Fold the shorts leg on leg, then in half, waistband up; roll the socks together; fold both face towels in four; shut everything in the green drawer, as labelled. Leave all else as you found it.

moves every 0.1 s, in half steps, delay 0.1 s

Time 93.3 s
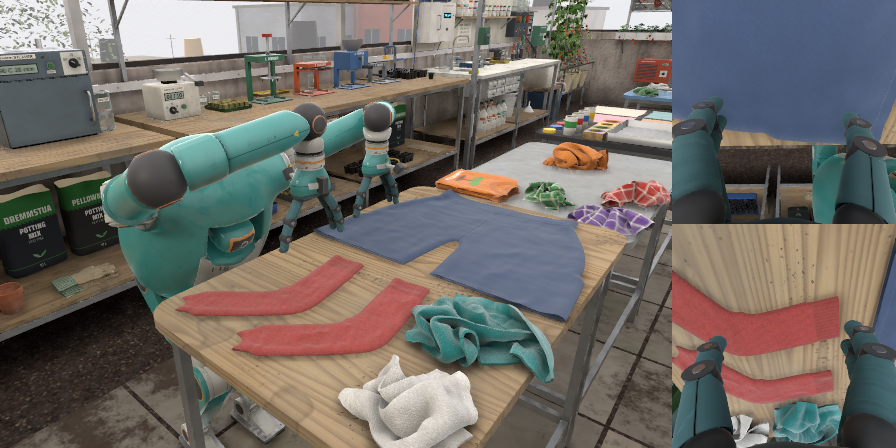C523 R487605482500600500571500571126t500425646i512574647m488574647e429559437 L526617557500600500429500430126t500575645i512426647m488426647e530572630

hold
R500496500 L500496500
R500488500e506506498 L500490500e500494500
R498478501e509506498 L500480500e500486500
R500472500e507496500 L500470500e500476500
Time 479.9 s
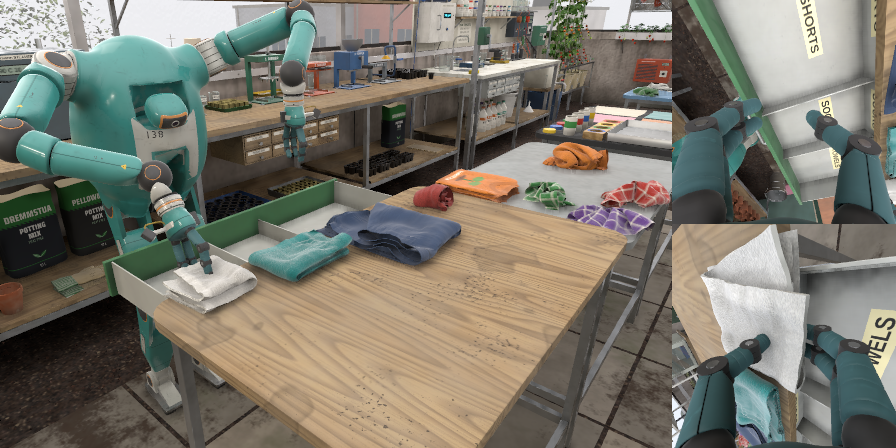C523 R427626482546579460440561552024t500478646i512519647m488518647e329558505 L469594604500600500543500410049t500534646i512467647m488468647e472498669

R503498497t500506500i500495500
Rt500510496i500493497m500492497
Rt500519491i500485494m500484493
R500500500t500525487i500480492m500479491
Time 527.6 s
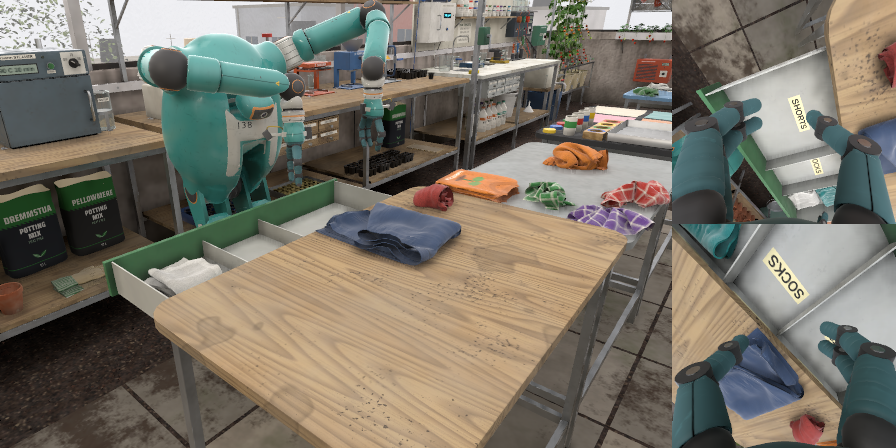C523 R473599562503599483483517597079t500451646i512547647m488547647e406526538 L527594634500600500543500410049t500534646i512467647m488468647e531498700

R493500496 L506500494499504499500t500501500i500499500
R489498491t500499500i500501500m500501500 L511500489499508499500t500503500i500497500m500497500
R485498487 L513500485500510497500
R480498486500498500500 L514500483499512496500t500504500i500496500m500496500
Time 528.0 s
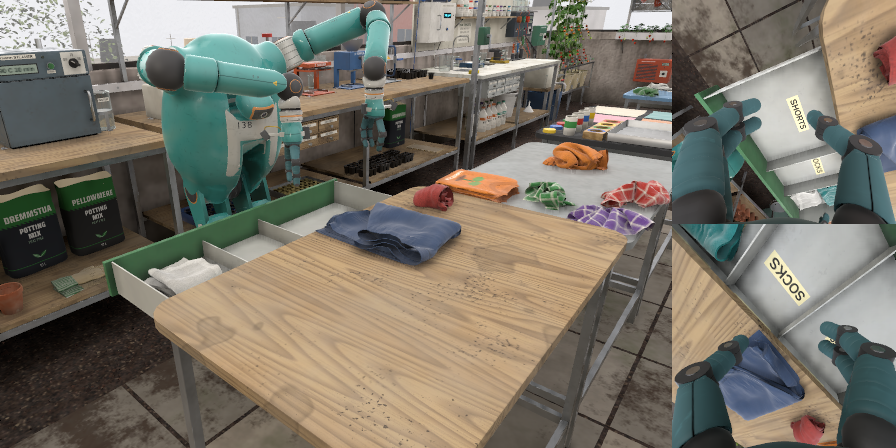C523 R470599560503599483483517597080t500451646i512548647m488548647e404526537 L529594632501600499538499408053t500536646i512466647m488466646e532499698

R478498483 L517500480499514496500
R475496480t500499500i500501500m500501500 L520502478499516496500t500504500i500496500m500496500
R472494477500498500500 L523502475499518496500
R466494474i500501500 L526502472497520494500t500504500i500496500m500496500
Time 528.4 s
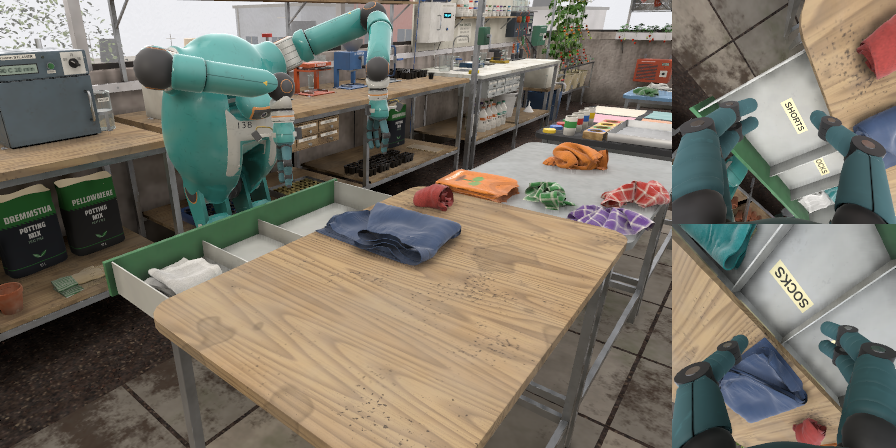C523 R465598556503599483482517597081t500450646i512548647m488548647e397525535 L534594627504600498526497404061t500540646i512462647m488462646e532500695

R461494471500498500500 L529502469496524493500t500504500i500495500m500496500
R456496467500498500500t500499500i500502500m500502500 L533504465496526493500m500496500
R454494464500498500500 L536504462496528493500t500506500i500494500m500494500
R451494461500496500500t500499500 L537506461496532493500t500504500i500496500m500496500
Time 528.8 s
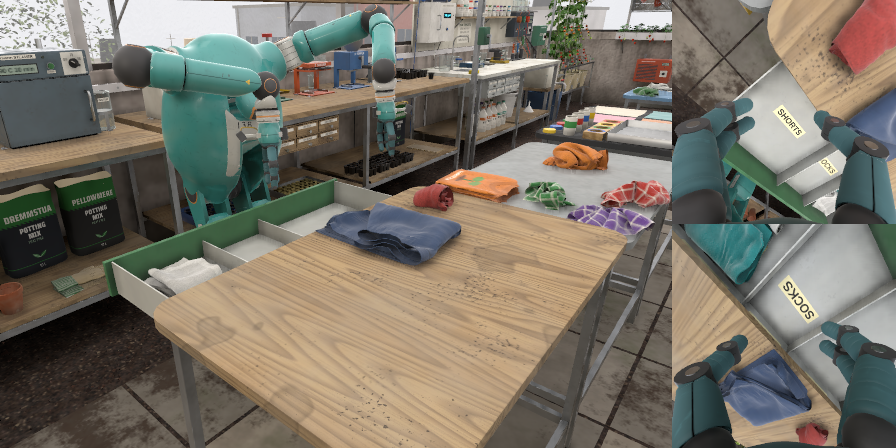C523 R455597549504599483480517597083t500450646i512549647m488549647e386523533 L541595619508599494507493400070t500544646i512457647m488457647e533503690

R448492458t500499500 L539506459496534490500t500507500i500493500m500493500e500510472
R445492458t500499500i500501500 L537508458496532490500t500504500i500496500m500496500
R444492457500498500500 L539506457496534490500t500507500i500493500m500492500
R445494458500496500500t500498500i500502500m500502500e438482505 L539510459499534487500t500503500i500497500m500496500
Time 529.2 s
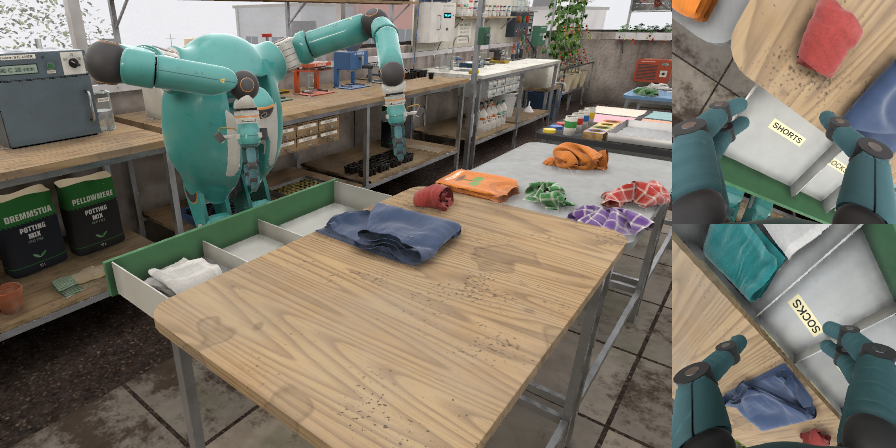C523 R443595540504598483478517596084t500449646i512550647m488550647e371521532 L549597610513598488481491402082t500550646i512451647m488451647e533506684

R448492458500496503500 L536512462497532486500t500507500i500493500m500493500
R451492461 L531516464499530487500t500503500i500497500m500497500
R452494463500498500500 L531516466499528487500t500507500i500493500m500493500
R455494466 L527516468499526487500t500502500i500498500m500498500
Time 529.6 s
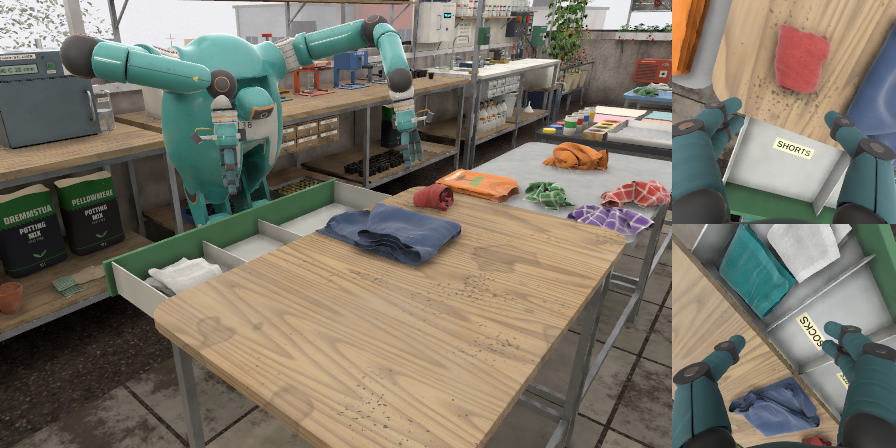C523 R432593531504599483476517596087t500447646i512552647m488552647e358518534 L557600601519597483457493410094t500556646i512445647m488445647e533511678

R459494470500498500500 L524516473499522490500t500506500i500494500m500494500
R465494473500498500500 L523516475500520492500t500502500i500497500m500498500
R471496476500498500500 L519516479500518492500t500505500i500494500m500495500
R473498479t500499500i500501500m500501500 L516512482499516493500i500497500m500497500
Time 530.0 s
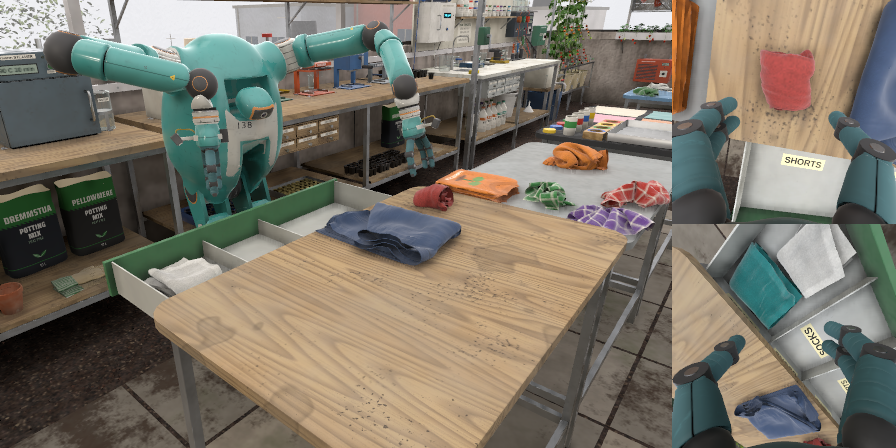C523 R424592525505599484474517595088t500447646i512552647m488552647e350516537 L562603596523595480443496418103t500561646i512440647m488441647e533515674

R478496483 L514510486497514494500t500504500i500496500m500496500
R480496486500498500500 L511510489499512496500t500503500m500497500
R483498489m500501499 L510508490500510494500i500497500m500497500
R486498489 L507506490499508496500
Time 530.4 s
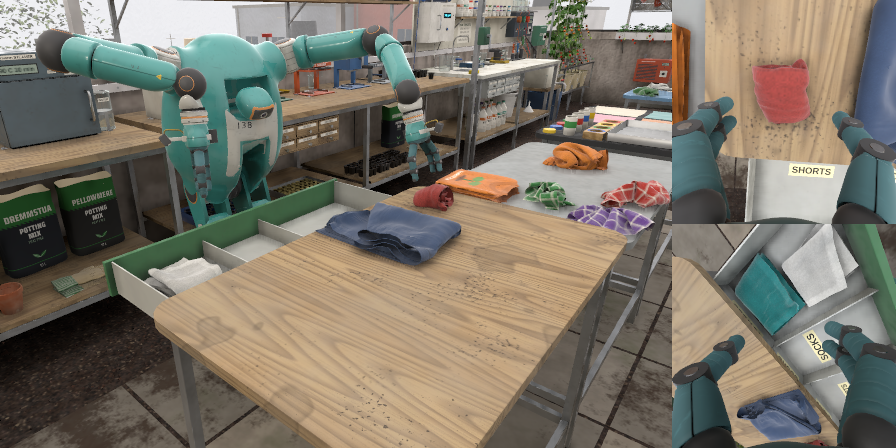C523 R420592522505599484473517595089t500446646i512552647m488552647e345515538 L564605593524594477435498424112t500565646i512436647m488436647e533518672

L506504494
R499500499 L501502499500502500500
hold
hold
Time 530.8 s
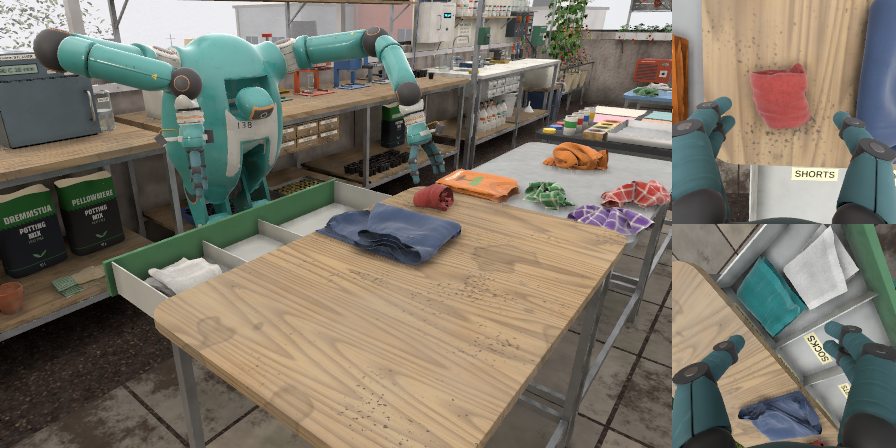C523 R419591521505599484473517595089t500446646i512552647m488553646e345515539 L565606592524594476433498425113t500565646i512435647m488435647e533519672

L501506499
L504514499
L506522497
L507526496
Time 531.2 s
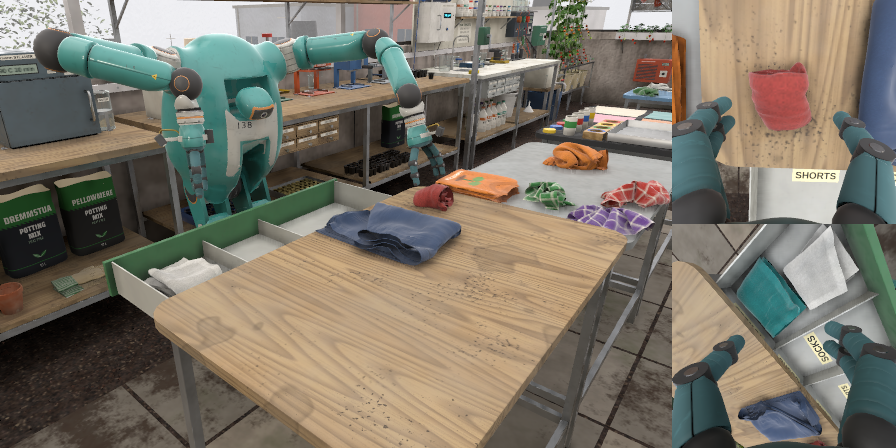C523 R419591521505599484473517595089t500446646i512552647m488553646e345515539 L565609591524594476433498425113t500565646i512435647m488435647e533521671

L507534496
L507540493
L510542493
L510540493
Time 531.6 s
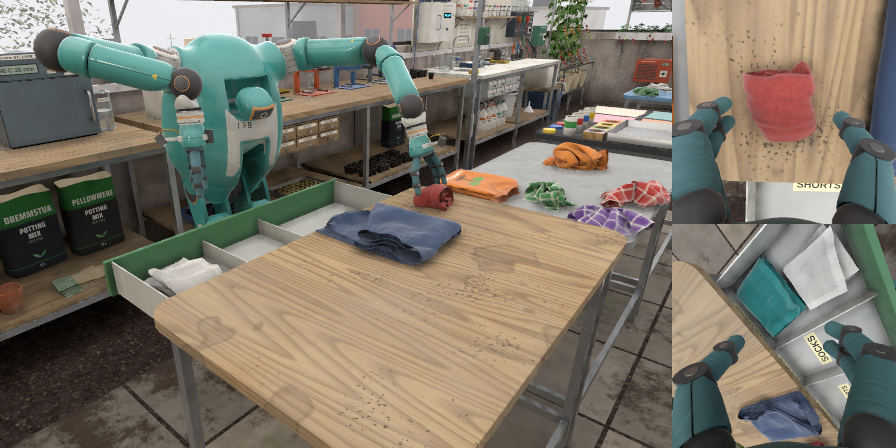C523 R419591521505599484473517595089t500446646i512552647m488553646e345515539 L567617590524594476434498425113t500565646i512435647m488435647e533527668

L507536496
L507530496
L506522497
L503516497
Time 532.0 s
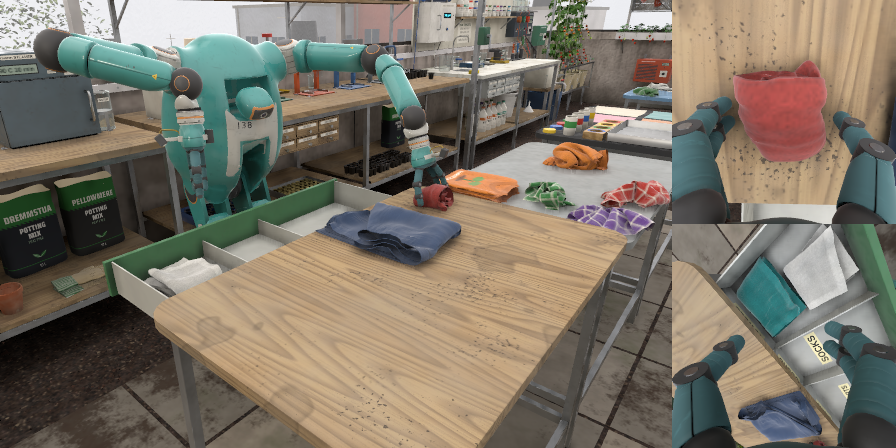C523 R419591521505599484473517595089t500446646i512552647m488553646e345515539 L569624589524594476434498425113t500565646i512435647m488435647e532533665

L501508499501500499500
hold
hold
Lt500495500i500503500m500504500
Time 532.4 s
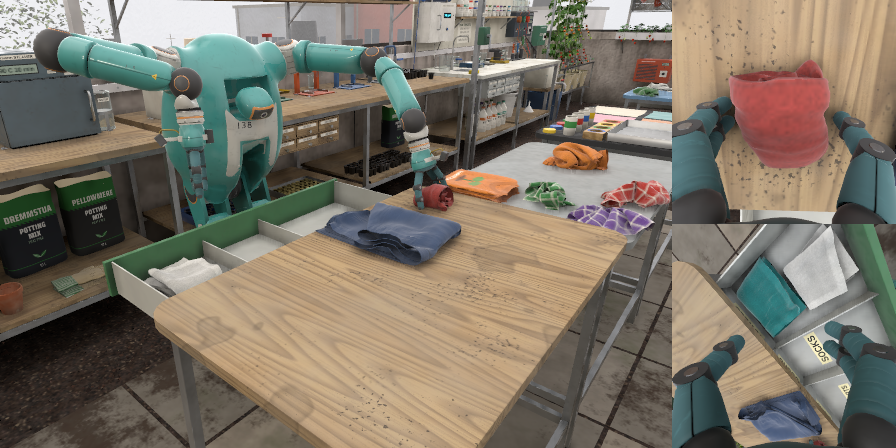C523 R419591521505599484473517595089t500446646i512552647m488553646e345515539 L569625589525594476434499425113t500565646i512435647m488435647e531533664

Lt500488500i500511500m500511500
Lm500512500
Li500511500m500512500
Lt500496499i500511499m500512500
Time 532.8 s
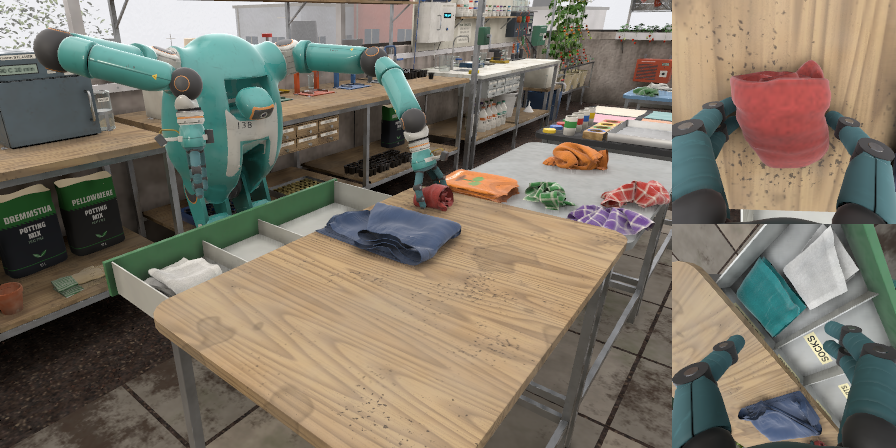C523 R419591521505599484473517595089t500446646i512552647m488553646e345515539 L569625589525594476434499425092t500554646i512446647m488445646e531533664

Lt500497499i500511499m500512500
Lt500495500i500504500m500506501
Lt500493500i500504500m500506500
Lt500500501i500504500
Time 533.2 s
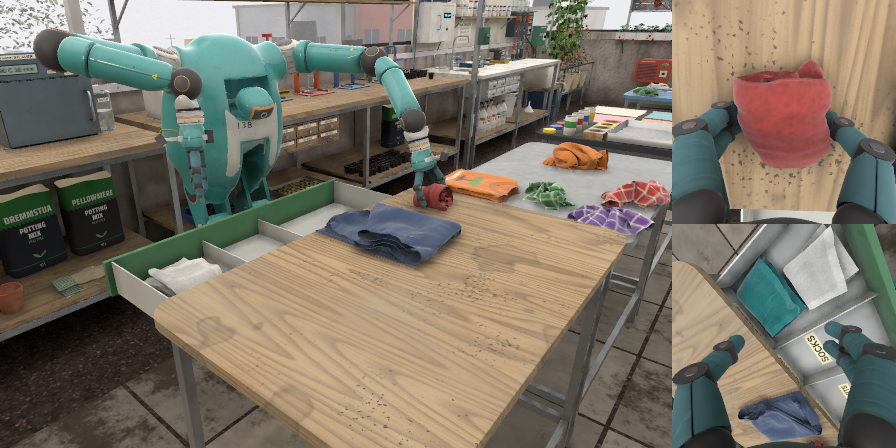C523 R419591521505599484473517595089t500446646i512552647m488553646e345515539 L569624589525594477434499425079t500549646i512454646m488452647e531533664

Lt500490500i500513499m500513499
Lt500478498i500521498m500521498
L500502500t500473495i500523496m500524497
Lt500475494i500522496m500522496
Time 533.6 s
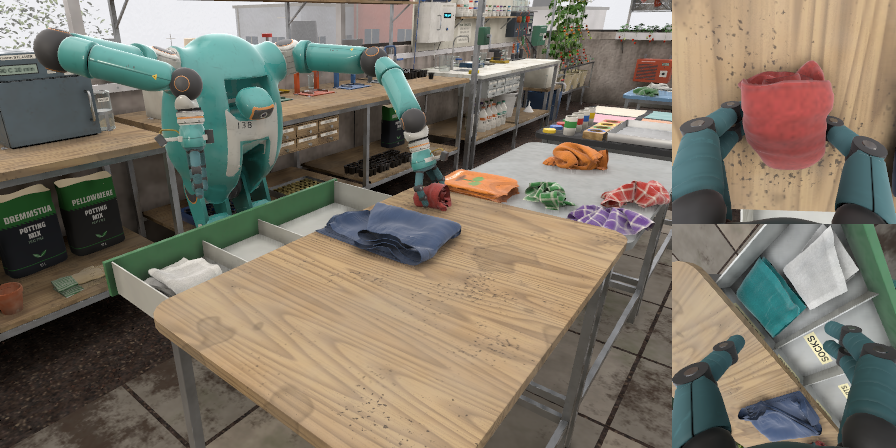C523 R419591521505599484473517595089t500446646i512552647m488553646e345515539 L569625589525594476434499425042t500531644i512473645m488471645e531533664

Lt500479493i500522495m500521495
Lt500483495i500519497m500518497
Lt500491498i500512498m500511499
Lt500498501i500506500m500504501
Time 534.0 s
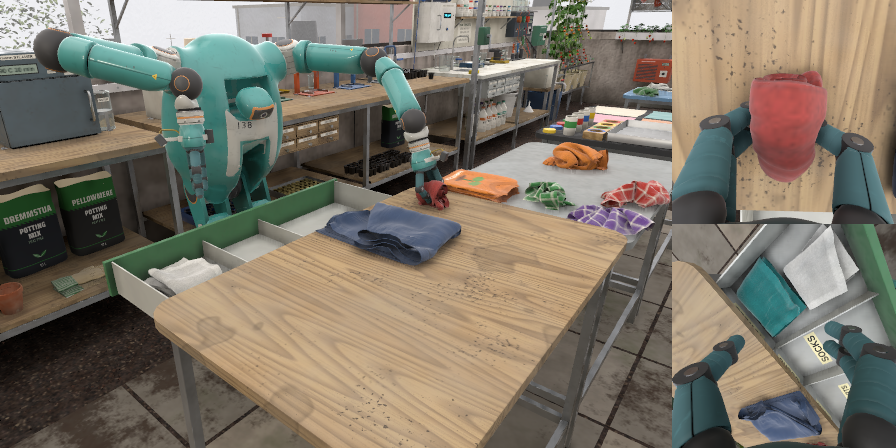C523 R419591521505599484473517595089t500446646i512552647m488553646e345515539 L569625589525594476434499425016t500519642i512486644m488486643e531533665

Lt500502502i500502501m500500502
Lt500503502i500500501m500498502
Lt500502501i500501501
L500500500
L497490500
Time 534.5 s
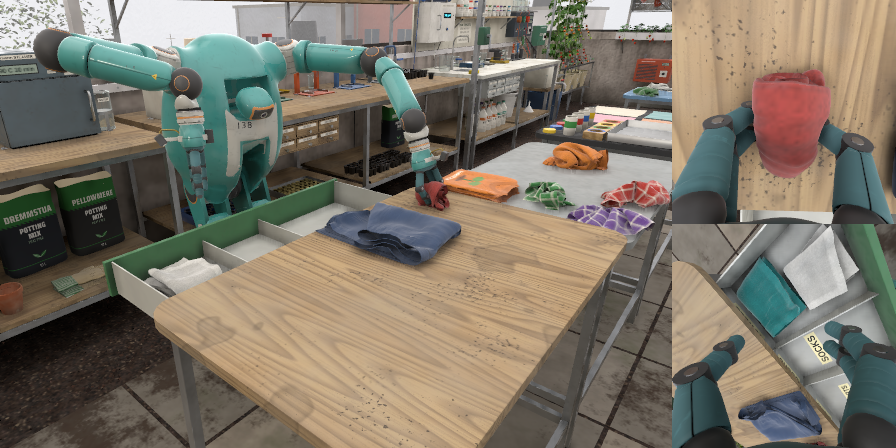C523 R419591521505599484473517595089t500446646i512552647m488553646e345515539 L569625589525594476434498425023t500524645i512484646m488484646e531533665

L494476500
L487460501t500500501e503462509
L480450503i500501500m500499501e503452511
L469446503e501448516
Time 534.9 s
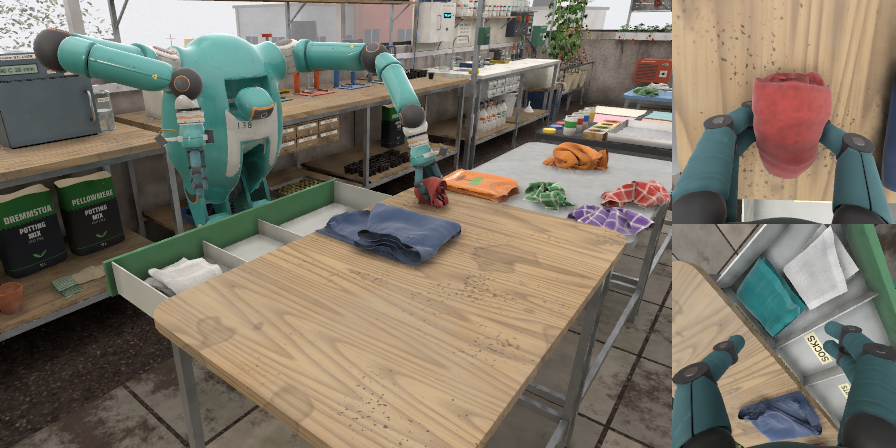C523 R419591521505599484473517595089t500446646i512552647m488553646e345515539 L567618589525594476434499425025t500526645i512484646m488484646e532526667

L456450504
L445454501i500502500m500501500
L432462499
L429472496
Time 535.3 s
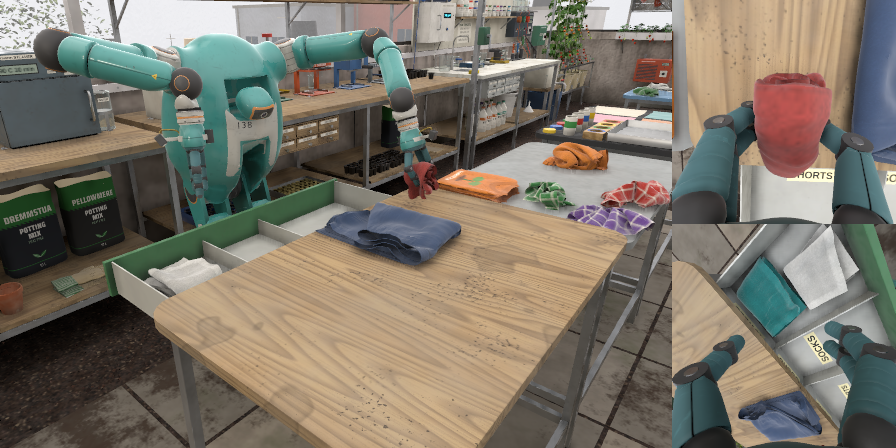C523 R419591521505599484473517595089t500446646i512552647m488553646e345515539 L556608590525594476434499425026t500526646i512484647m488482647e532515669

L436482495499500501500
L448490498
L460496500
L476500498
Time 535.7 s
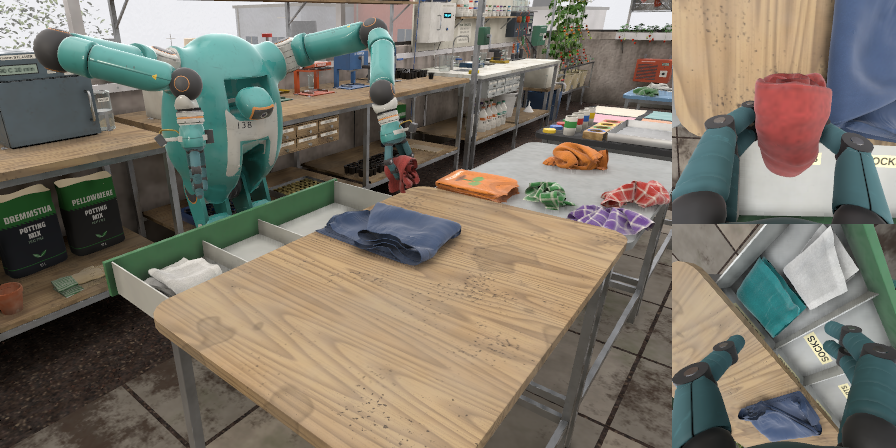C523 R419591521505599484473517595089t500446646i512552647m488553646e345515539 L544604590525594476434498425026t500526646i512484647m488483647e530511669

hold
hold
hold
hold
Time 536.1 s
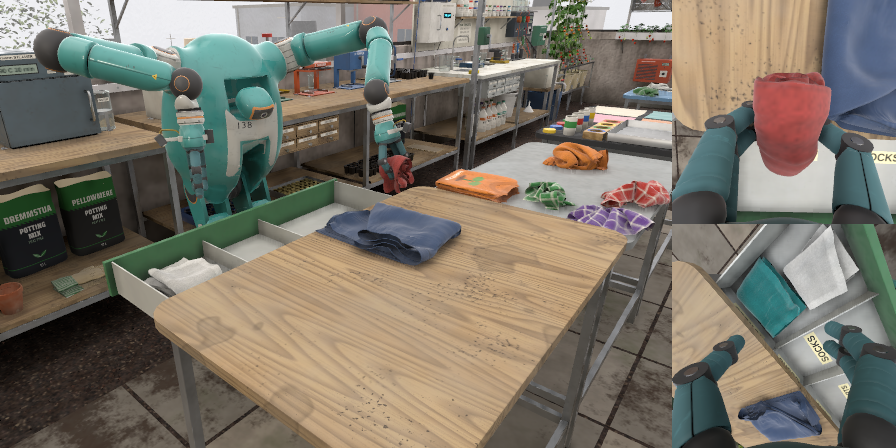C523 R419591521505599484473517595089t500446646i512552647m488553646e345515539 L541604590524594476434498425026t500526646i512484647m488483647e530511668

hold
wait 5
L487500496
L473500493
L466498491
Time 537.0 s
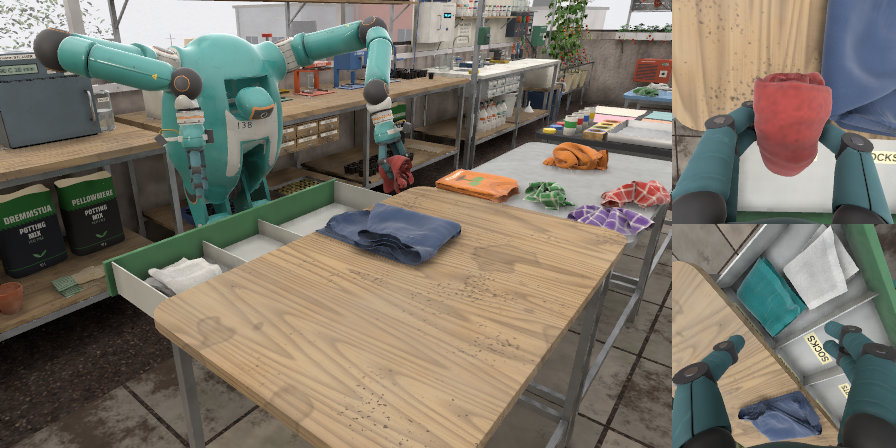C523 R419591521505599484473517595089t500446646i512552647m488553646e345515539 L540604589524594476434498425026t500526646i512484647m488483647e530511667

L466500491e489490480
L465502490
L461502488
L461500488
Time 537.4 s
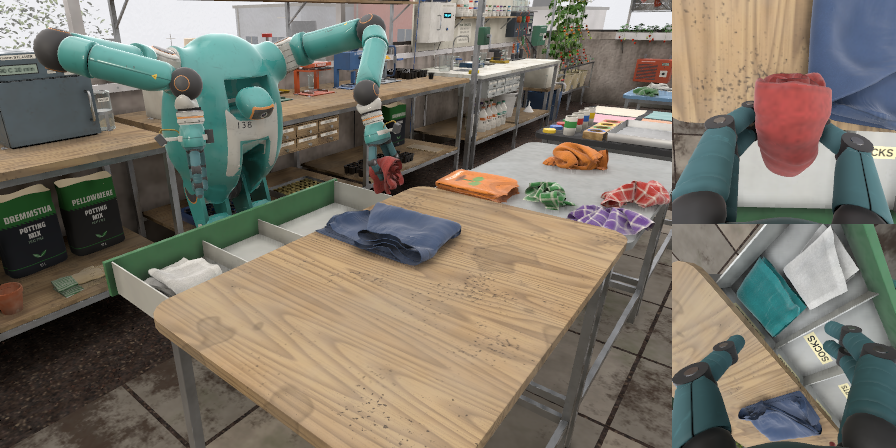C523 R419591521505599484473517595089t500446646i512552647m488553646e345515539 L532604587524594476434498425026t500526646i512484647m488483647e528509663

L456500487
L452502488
L449504485
L446506485
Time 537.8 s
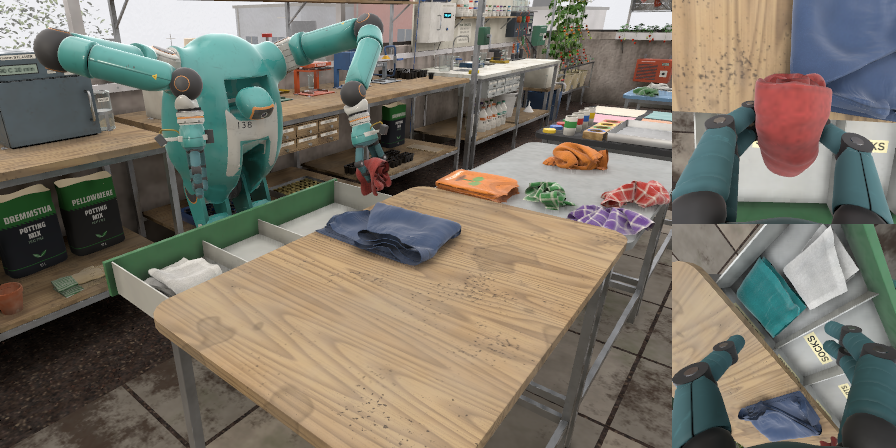C523 R419591521505599484473517595089t500446646i512552647m488553646e345515539 L522605585524594476434498425026t500526646i512484647m488483647e525509658

L442506484
L439506484
L435506482
L435508482e471500459
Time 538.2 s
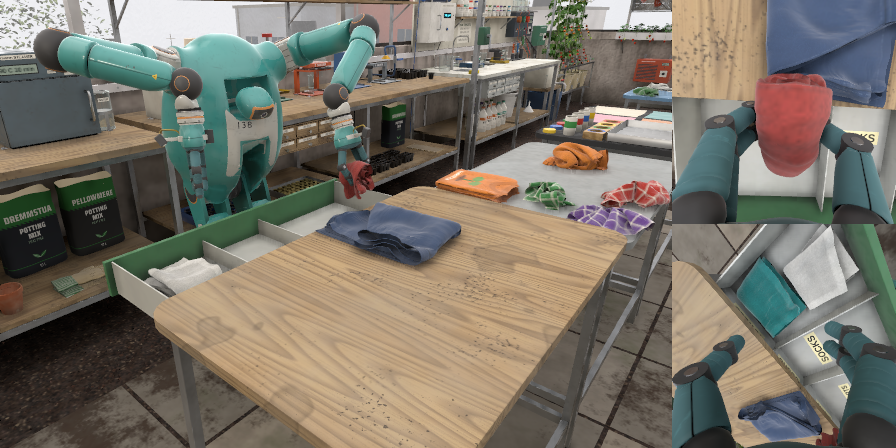C523 R419591521505599484473517595089t500446646i512552647m488553646e345515539 L509606581524594476434498425026t500526646i512484647m488483647e520509651

L432510482
L429512482
L429512480
L428516481
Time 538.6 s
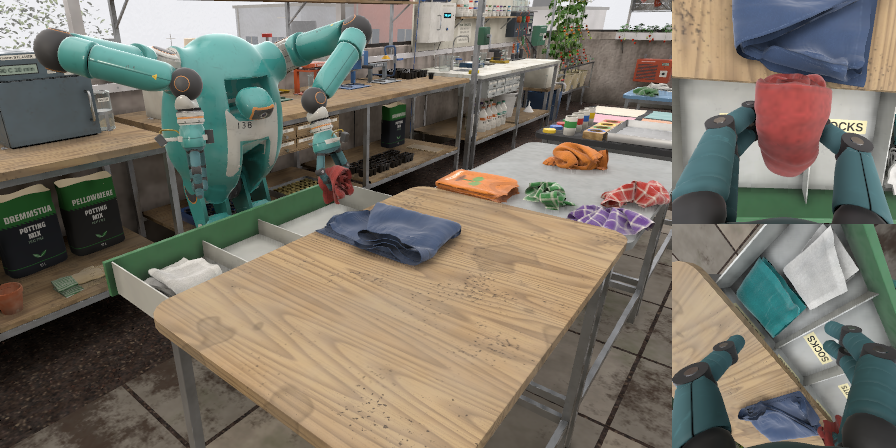C523 R419591521505599484473517595089t500446646i512552647m488553646e345515539 L494608578525594476434499425026t500526646i512484647m488483647e513511641

L427522482
L424530482
L425536481
L427540482e447532457
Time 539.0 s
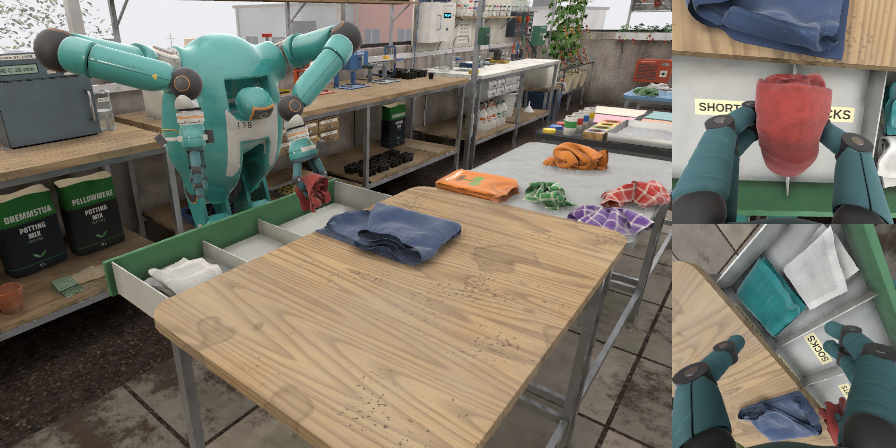C523 R419591521505599484473517595089t500446646i512552647m488553646e345515539 L478614574524594477434499425026t500526646i512484647m488483647e504517632

L427546482e444536460
L437548484e449542466
L445552487
L459548490
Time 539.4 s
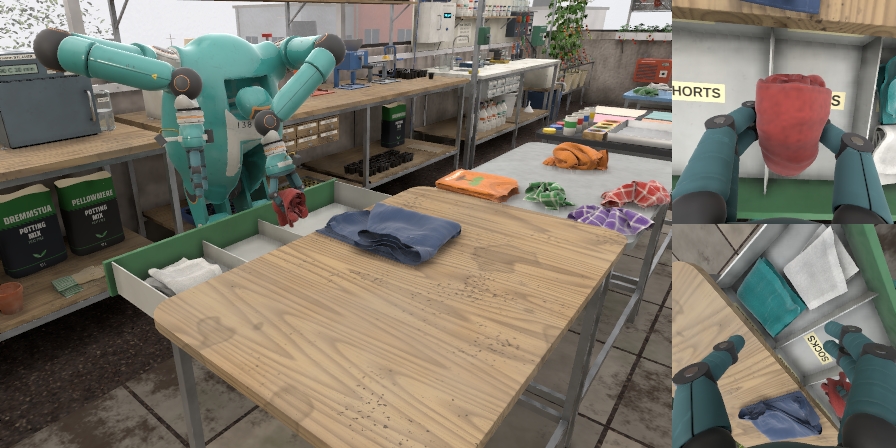C523 R419592521505599484473517595089t500446646i512552647m488553646e345515539 L463624570524594477434499425026t500526646i512484647m488483647e492526624

L470548493
L479548496
L483550500
L486548497
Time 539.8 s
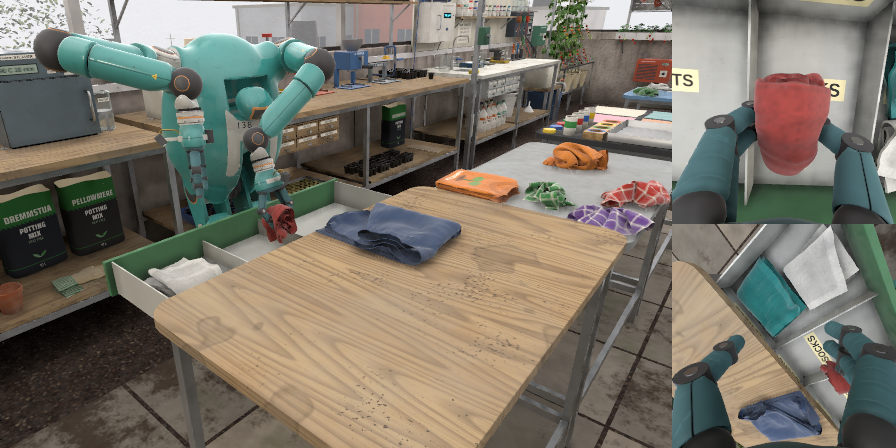C523 R419591521505599484473517595089t500446646i512552647m488553646e345515539 L456635569524594477434499425026t500526646i512484647m488483647e487535621

L489542494
L489534494
L489528491
L490522490
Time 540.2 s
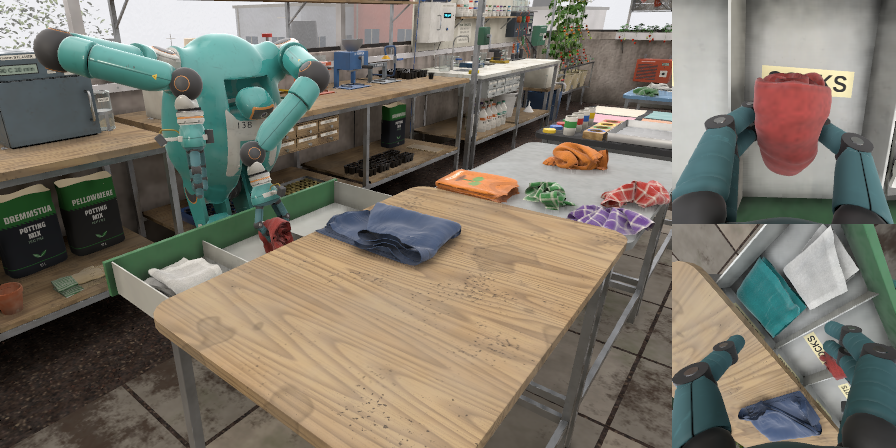C523 R419591521505599484473517595089t500446646i512552647m488553646e345515539 L454644568524594477434498425026t500526646i512484647m488483647e482542621

L489520489
L489516489
L489514489
L490512490
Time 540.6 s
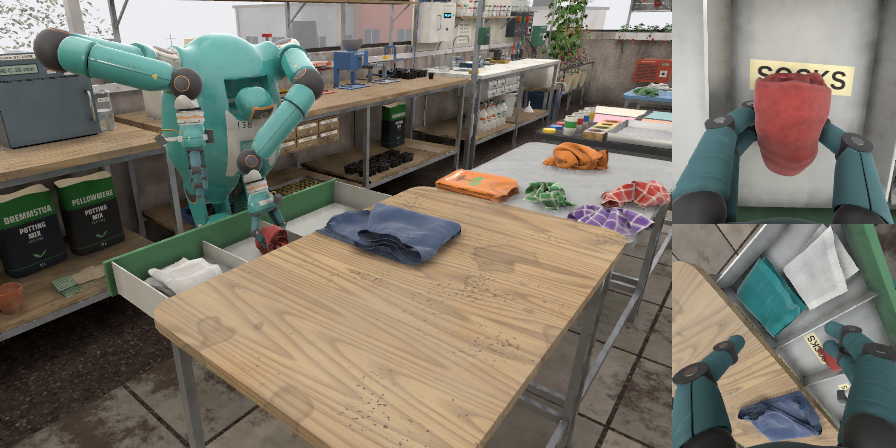C523 R419591521505599484473517595089t500446646i512552647m488553646e345515539 L451648565524594476434498425026t500526646i512484647m488483647e479547620

L490510490
L490508490
L492508491
L493508493
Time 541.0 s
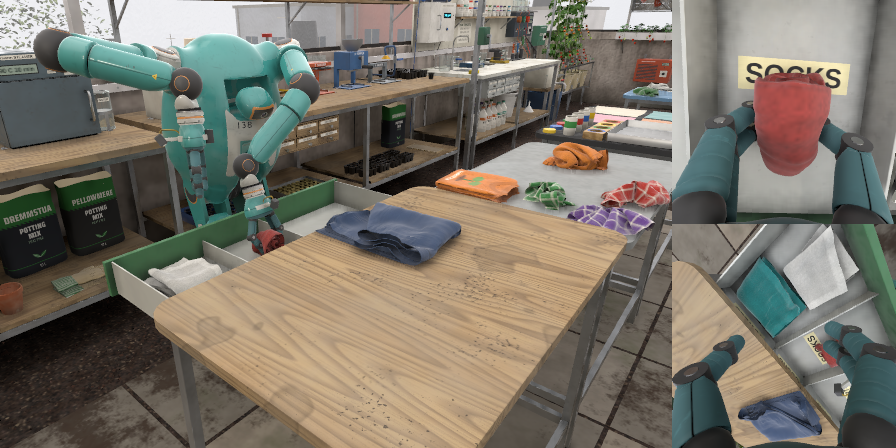C523 R419591521505599484473517595089t500446646i512552647m488553646e345515539 L449650563524594476434498425026t500526646i512484647m488483647e475550620

L493506493
L493504493
L494504494
L494504494
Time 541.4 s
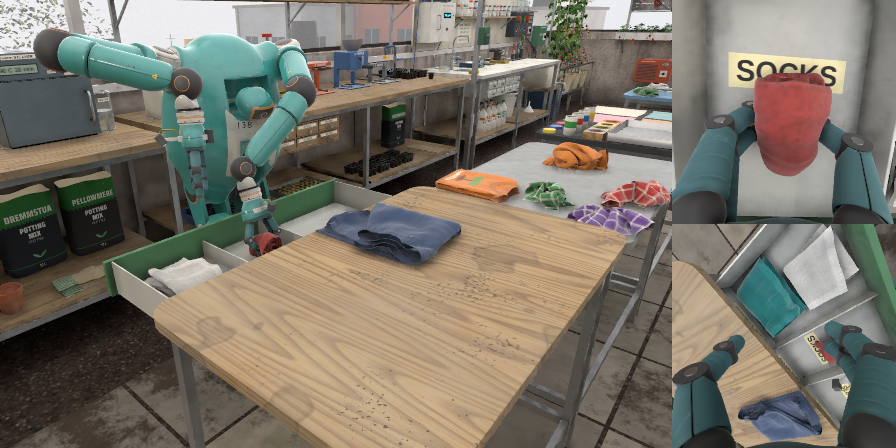C523 R419591521505599484473517595089t500446646i512552647m488553646e345515539 L447651561524594476434498425026t500526646i512484647m488483647e473551620

L496504496
L496502496
L496502496
L496502496
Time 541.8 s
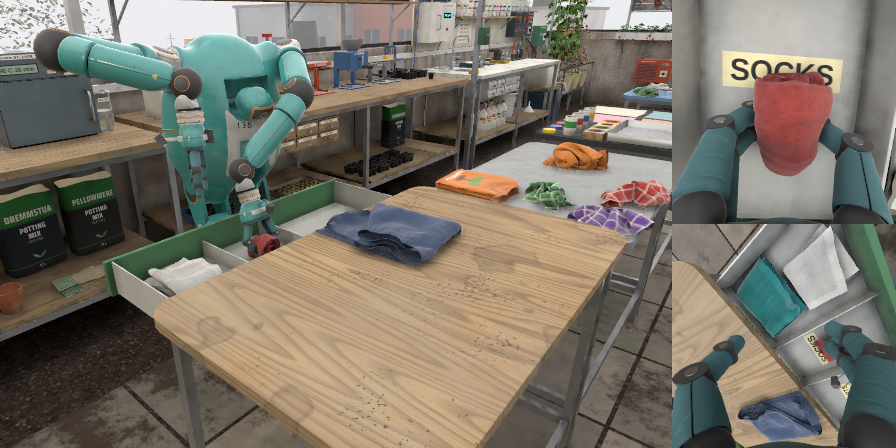C523 R419591521505599484473517595089t500446646i512552647m488553646e345515539 L446652560524594476434498425026t500526646i512484647m488483647e472552620

L496502496
hold
hold
hold
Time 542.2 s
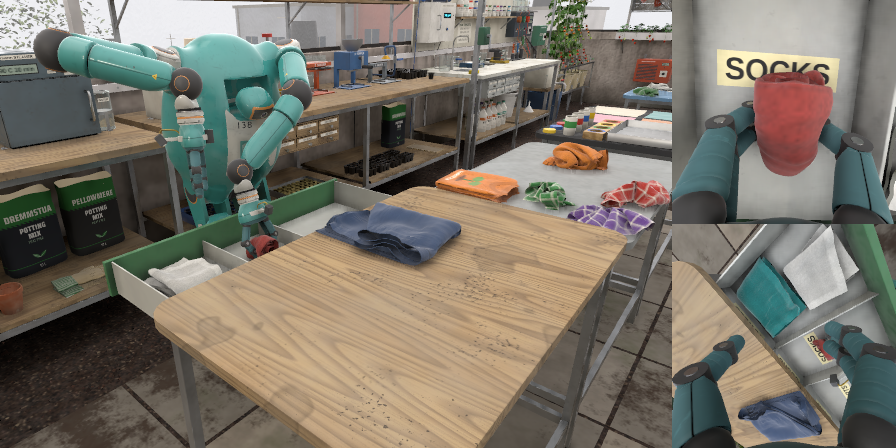C523 R419591521505599484473517595089t500446646i512552647m488553646e345515539 L446652559524594476434498425026t500526646i512484647m488483647e471553620

L500504500
L499508499
L499506499t500505500i500493501m500492501
Lt500518500i500477501m500477501
Lt500525500i500472501m500471501
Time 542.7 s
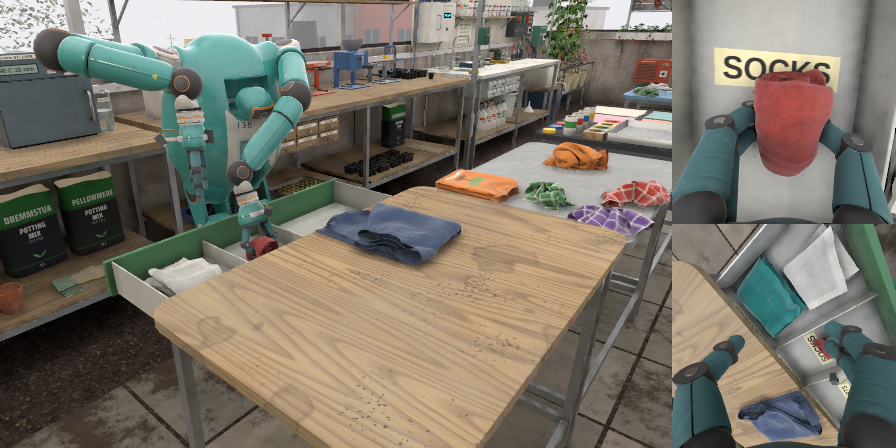C523 R419591521505599484473517595089t500446646i512552647m488553646e345515539 L446653559524594476434498425032t500528646i512481648m488479647e470554620

Lt500522499i500472499m500472499
Li500481498m500478498
Lm500485497
Lm500496499
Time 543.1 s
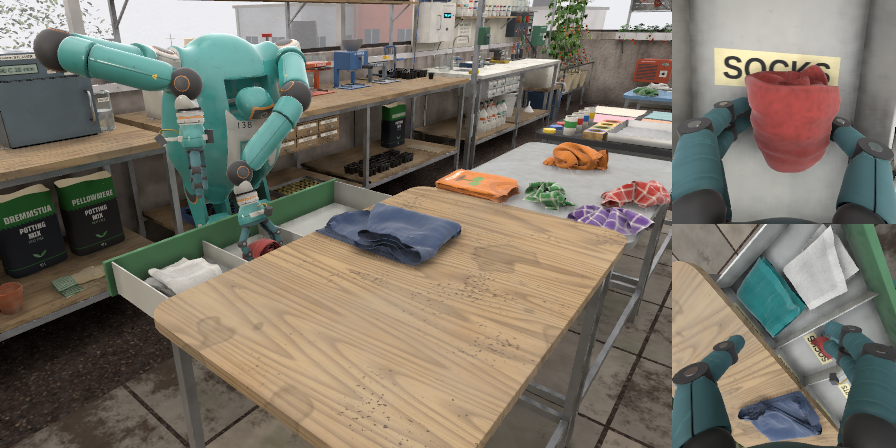C523 R419591521505599484473517595089t500446646i512552647m488553646e345515539 L446653559524594476434498425086t500552645i512451647m488449647e470554620

L500498500m500501500
L499490501
L499478501
L499470501
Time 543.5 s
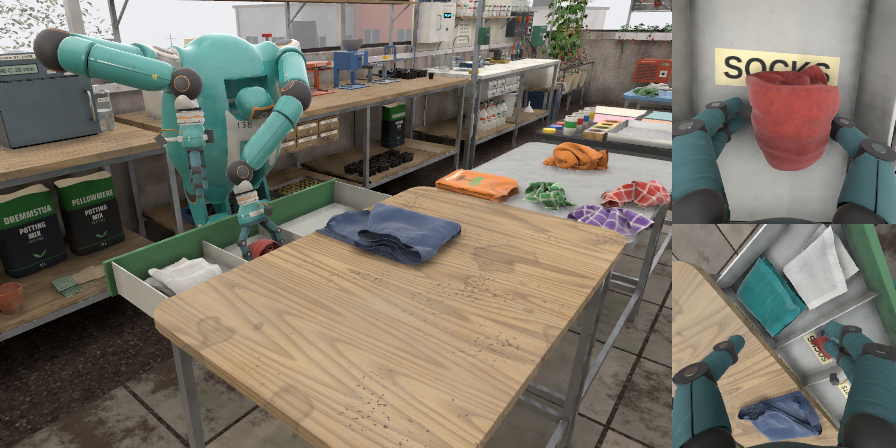C523 R419591521505599484473517595089t500446646i512552647m488553646e345515539 L445652559524594476434498425089t500553645i512448647m488447646e471552620

L497464503
L497454503
L499446504500498500500t500501500i500499500m500499500
L501440504500494503500
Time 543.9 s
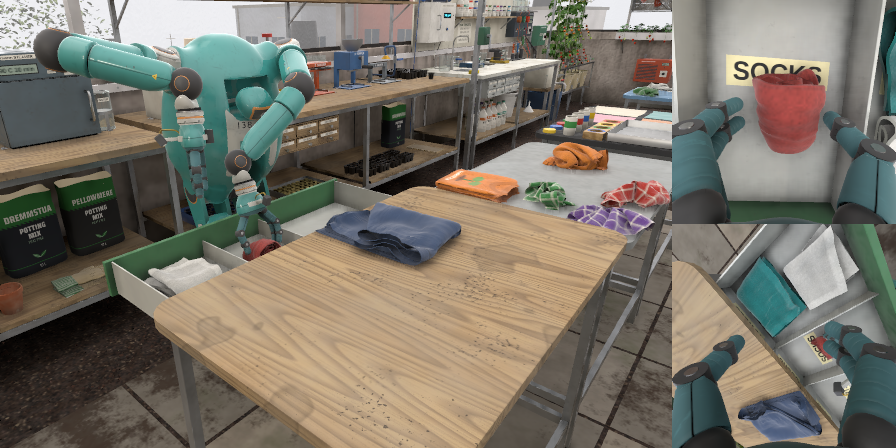C523 R419591521505599484473517595089t500446646i512552647m488553646e345515539 L445643560524594476434498425089t500553645i512448647m488447646e474544619

L507436507500490503500t500502500i500498500
L515434513499484507500i500499500
L525436520498478510500i500498500m500499500e544444510
L534438526498476510500i500499500
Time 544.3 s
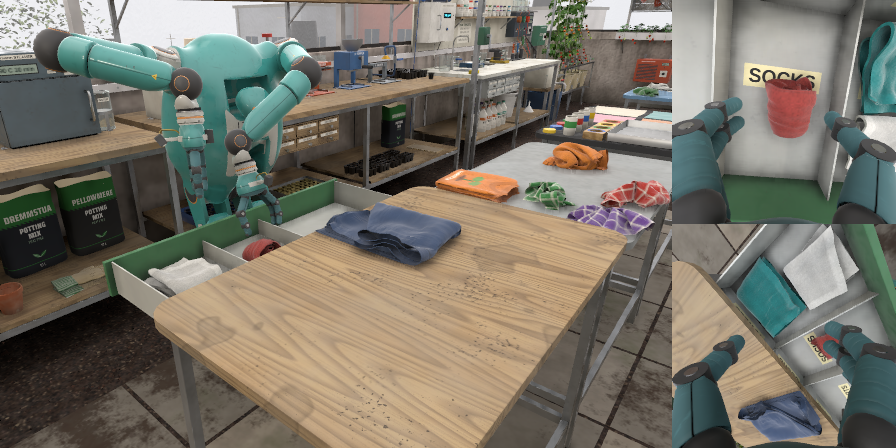C523 R419591521505599484473517595089t500446646i512552647m488553646e345515539 L448629563523595477441495419092t500555645i512446647m488447647e482532620

L541444530500476508500t500501500i500499500m500498500
L542456532500478508500m500499500
L541460530499482507500t500501500i500499500m500499500
L538468527500486506500
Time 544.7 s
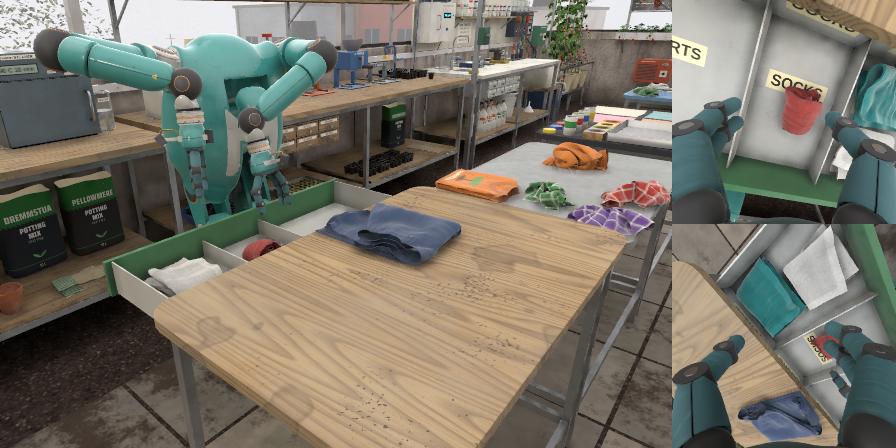C523 R419592521505599484473517595089t500446646i512552647m488553646e345515539 L456617569520596480457490410093t500556645i512446647m488445647e494523625

L534476523501488504500
L527482519500490503500
L521486513500492503500
L513492507
